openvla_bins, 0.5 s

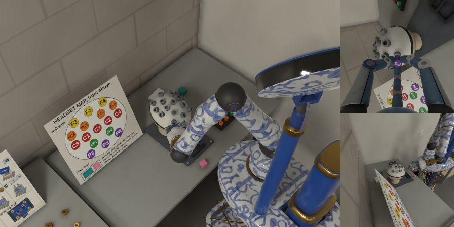R 30 60 1704, -3 -35 94, -64 73 25, 14, tips 0 -14 146, 14 8 146, -13 8 146. Base. Camera 2331, -1 -61 -79

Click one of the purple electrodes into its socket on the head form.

124 125 136 132 127 127 1 128 128 128 128 128 128 128 128 128 128 128 128
